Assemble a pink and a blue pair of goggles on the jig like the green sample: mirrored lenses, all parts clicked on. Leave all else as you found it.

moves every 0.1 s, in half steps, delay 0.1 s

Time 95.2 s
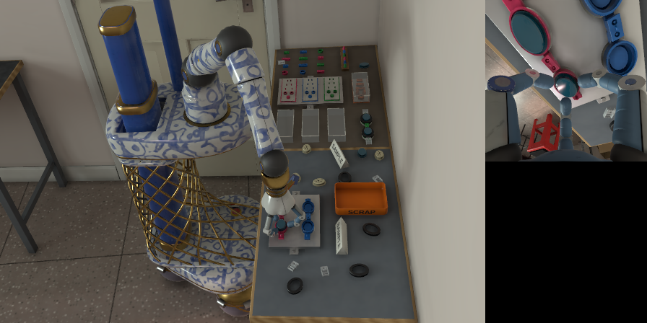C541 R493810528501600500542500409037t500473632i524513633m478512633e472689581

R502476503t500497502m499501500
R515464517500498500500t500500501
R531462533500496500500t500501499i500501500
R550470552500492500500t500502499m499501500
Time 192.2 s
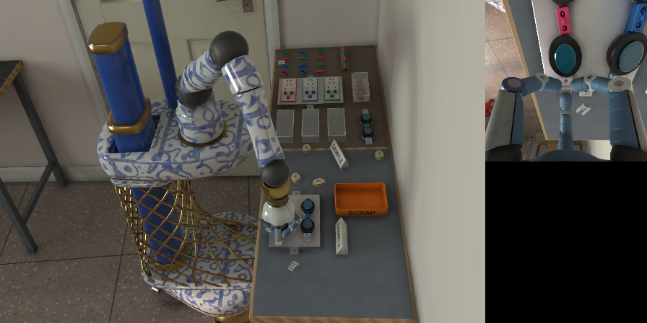C541 R493809518500600500580500440012t500486633i512507633m488507633e470683564

R500500504t500505500i495498500m505497500
R500500504t500505500i495498500m504497500
Rt500505500i495497500m505497500
R501502502t500501499i499499499m501499499
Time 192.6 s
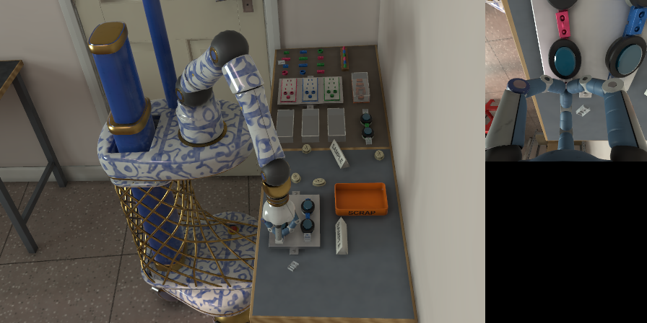C541 R493809519500600500580500440002t500491633i508505633m493504633e470682564

R499508503t500503498i496497497m504498497
R499514503t500504498m505497497
R500516500t500508495i490494493m511494492
R500520500t500513492i484490487m517490486
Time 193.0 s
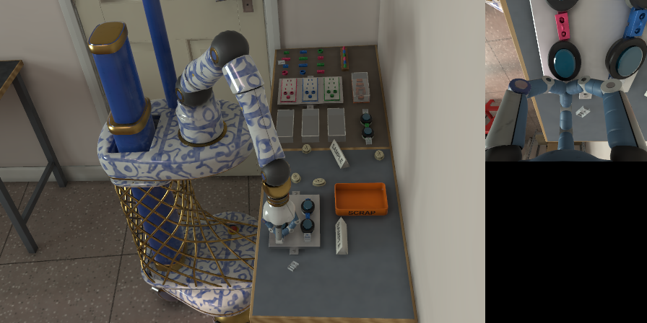C541 R493810519500600500580500440000t500492632i506504632m493504633e471683564

R501524502t500514490i482489485m519489483
R499524503i483490486
hold
R499522503
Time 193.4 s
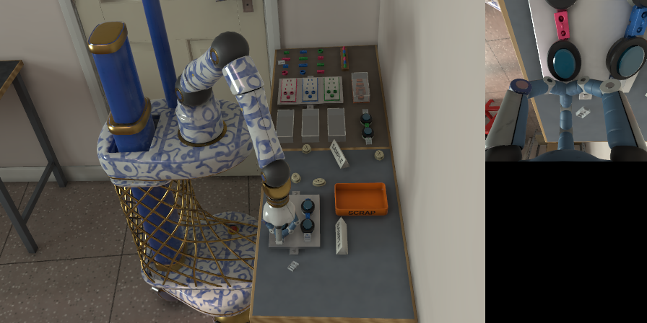C541 R493811519500600500580500440000t500494631i506504631m493504632e471683563

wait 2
R499512503t500512492i484490487m518490485
R499502503t500507495i489493491m513493490
R499494503t500499499i499499498m503498497
R499486503t500496501i503501501m498501500
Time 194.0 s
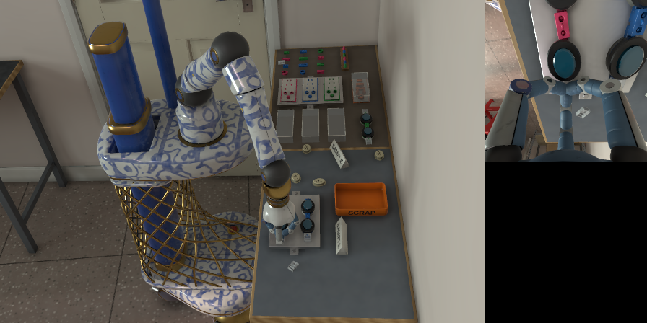C541 R493810519500600500580500440000t500494631i505503631m494503632e471683564

R500478500500502500500t500491501i508505501m492505500
R500474504500504500500t500487501i512507501m488507500
R502472522500504500500t500488501i511507501m489507501
R502470546500504500500t500492500
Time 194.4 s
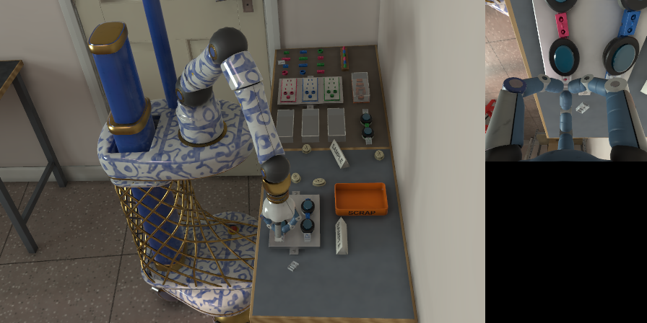C541 R493805520500600500579500439018t500482633i514508632m485508632e469679568

R503476571500504500500
R503486591500504500500
R503494603500504500500i501500500
R504498607503504501500
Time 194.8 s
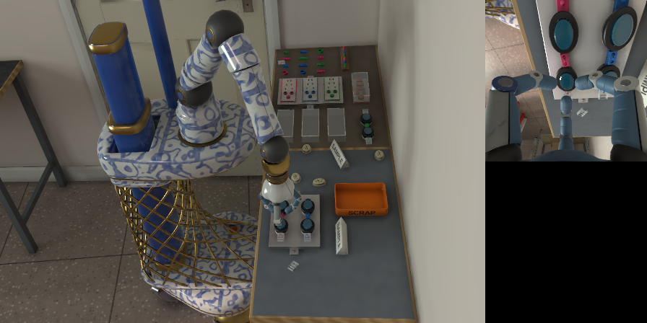C541 R494801534500600499578499437029t500477632i519512633m481511633e468673576

R502500608503504501500
R502500608501504502500
R504500607500506500500
R504500607
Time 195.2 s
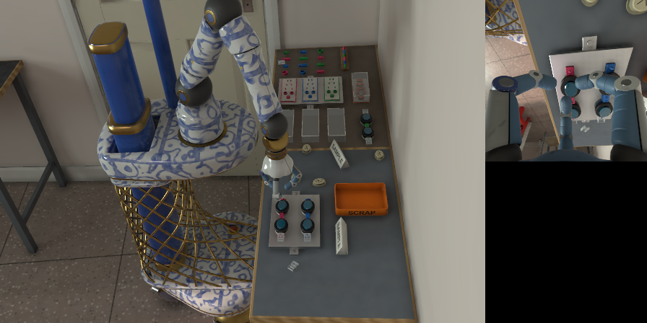C541 R495801561500600499575500434030t500477632i520511633m481511633e468667592

R503500606503504501500
R504500607503504501500
R510500606503504501500
R516500605500504500500
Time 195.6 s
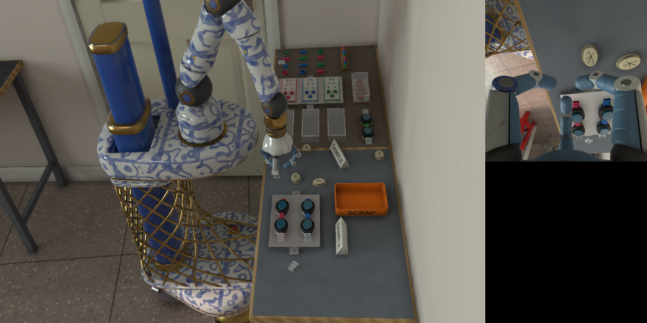C541 R496801585500600499573500431030t500477632i520511633m481511633e467664604

R519500605500504500500
R521500604502504499500
R512498586503504501500
R504498565503504501500
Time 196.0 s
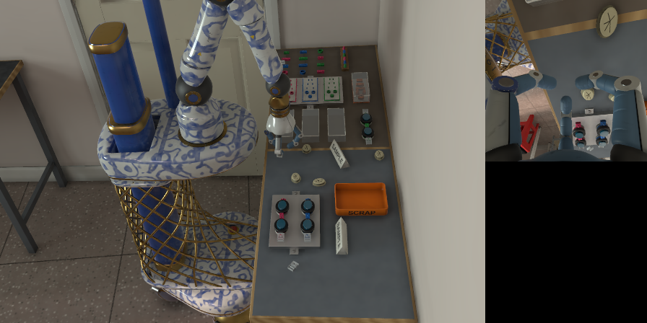C541 R500801608500600499570499429030t500477632i520511633m481511633e468664615

R502500557
R498500559502502499500
R491500575502504499500
R485498595500504500500
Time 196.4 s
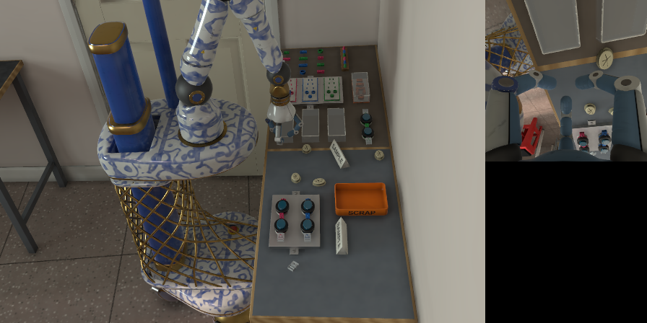C541 R500801621500600500569500427030t500477632i520511633m481511633e466664622

R491498606500504500500
R499500608502504499500
R504500607502504499500
R505500609503504501500
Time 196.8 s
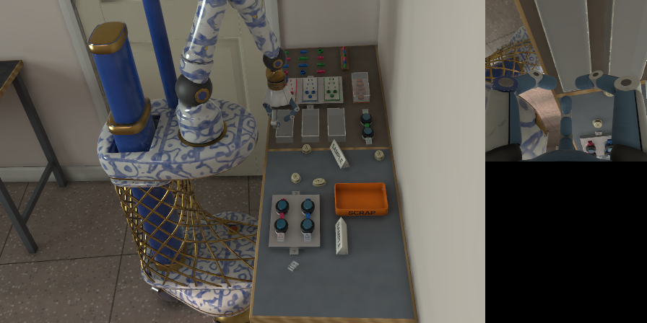C541 R498801645500600499566499425030t500477632i520511633m481511633e464665635

R505500609501506502500
R506500608
R505500609502504499500
R505500606502504499500
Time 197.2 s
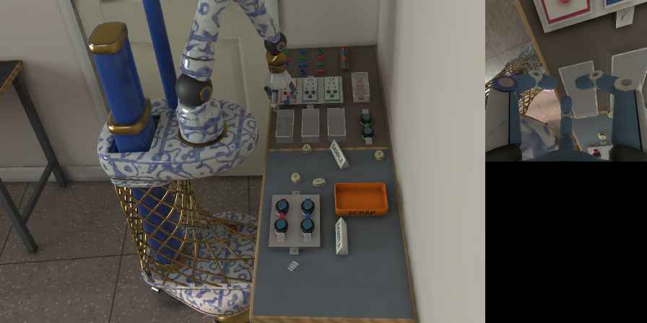C541 R499801669500600499564499423030t500477632i520511633m481511633e463670647

R505498606502504499500
R506500608502504499500
R505500609502506499500
R505500609
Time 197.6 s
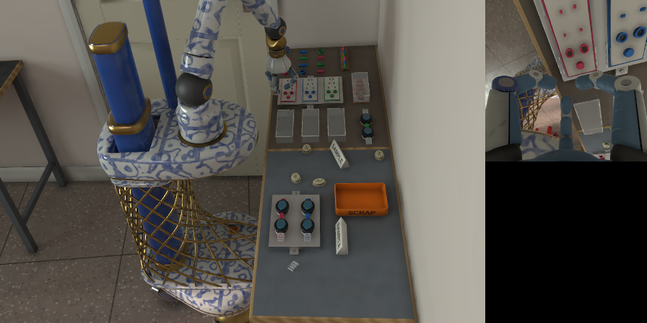C541 R500801690500600499561499421030t500477632i520511633m481511633e463675656

R504500607502504499500
R505500609503504501500
R505500606503504501500
R506500608502506499500
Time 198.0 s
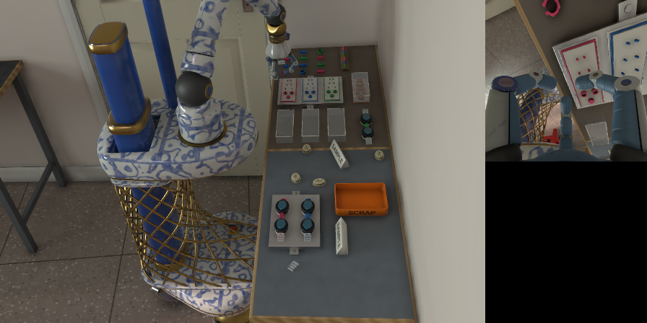C541 R501801714500600499559499419030t500477632i520511633m481511633e462684668

R505500609
R505504606502504499500
R505510597502504499500
R504514581502504499500
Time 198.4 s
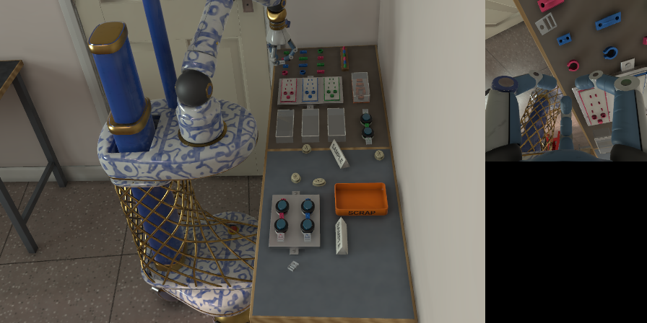C541 R502802740500600499555499417030t500477632i520511633m481511633e463702682

R503510545
R503504512
hold
hold
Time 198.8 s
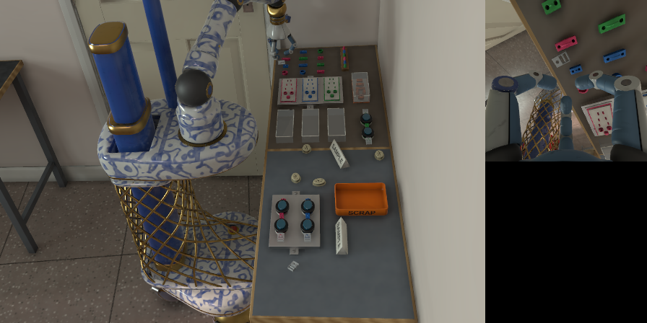C541 R502803748500600499554499416030t500477632i520511633m481511633e464708685

R501506513502502499500
R500514523
R500512516500502500500
R500504504
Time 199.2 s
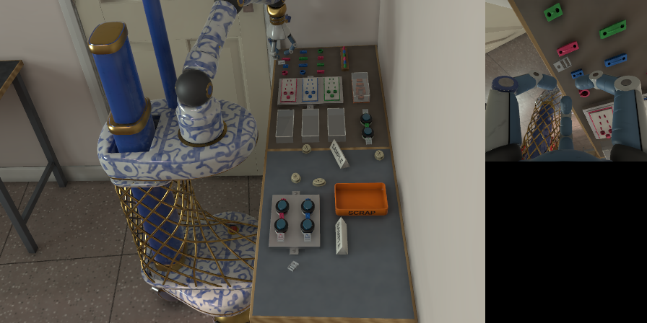C541 R503805751500600500553500415030t500477632i520511633m481511633e464711686

hold
hold
R503510505
R507522512500502500500
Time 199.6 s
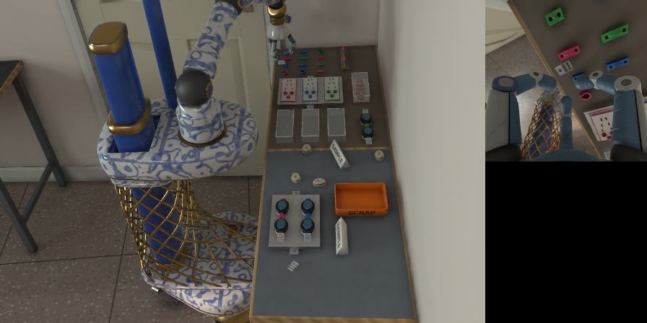C541 R503806752500600500553500415030t500477632i520511633m481511633e465713687

R508530514500504500500
R506532510
R504532507
R502530503
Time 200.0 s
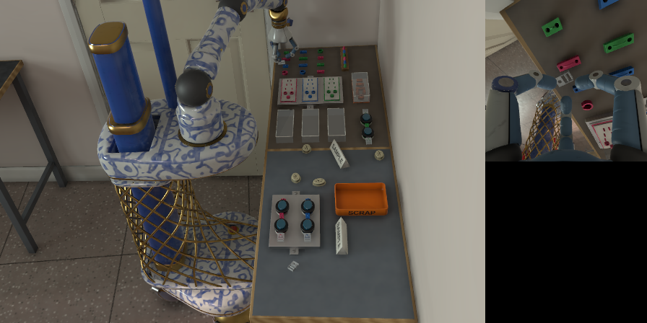C541 R504811754500600499551499414030t500477632i520511633m481511633e466720688

R500522500
R500512500
hold
hold
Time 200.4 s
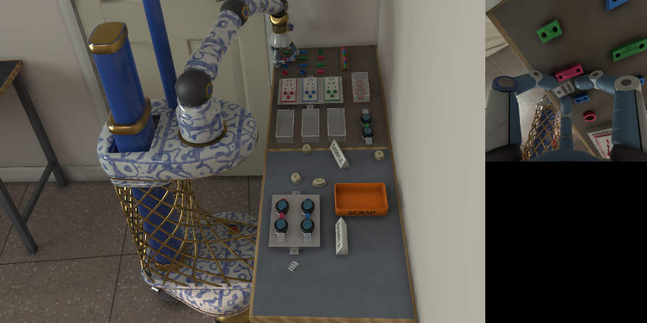C541 R504816755500600500551500414030t500477632i520511633m481511633e467723689

R500500500t500503500i497499500m503498500
Rt500505500i495498500m505497500
Rt500505500i495497500
Rt500504500i496497500m505497500
Rt500499500i499499499m501499499
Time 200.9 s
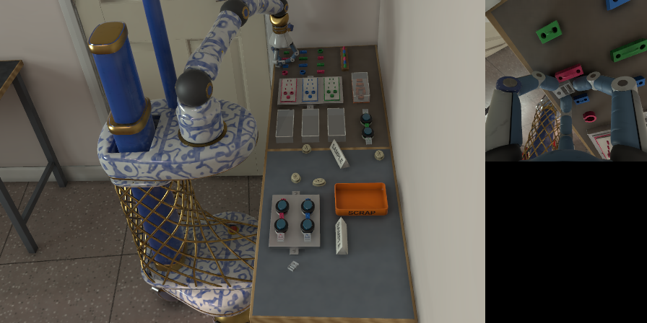C541 R504817755500600500551500414021t500481633i516509633m484510633e467723689

Rt500501498i497498497m504497497
Rt500502498m504497496
Rt500504498i496498498m505497497
Rt500503499i499500500m503497498
